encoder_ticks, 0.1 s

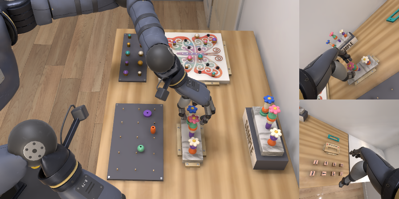R joints 97 45 -76 102 -112 87 -125, 587 -185 243, 0 0 -100, 100 0 0, 96, tips 15 -12 123, 21 106 124, 4 106 125, -13 107 122, -28 104 102. L joints 90 46 -93 98 55 -74 73, 626 232 102, 0 -1 -100, -96 -27 0, 37, tips 15 -21 125, 24 -72 125, 6 -73 126, -10 -40 66, -21 -39 58. Torso joints 619. Camera 782 -426 890, -28 62 -73, 91 41 0
3146,2559,1184,3212,770,3035,630,96,15,-12,123,21,106,124,4,106,125,-13,107,122,-28,104,102,3077,2575,990,3161,2673,1208,2881,37,15,-21,125,24,-72,125,6,-73,126,-10,-40,66,-21,-39,58,619

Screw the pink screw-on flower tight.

3144,2560,1183,3213,768,3033,630,96,15,-12,123,21,106,124,4,106,125,-13,107,122,-28,104,102,3075,2476,990,3093,2657,994,3165,36,15,-22,125,24,-72,125,6,-72,126,-10,-40,66,-21,-39,59,620
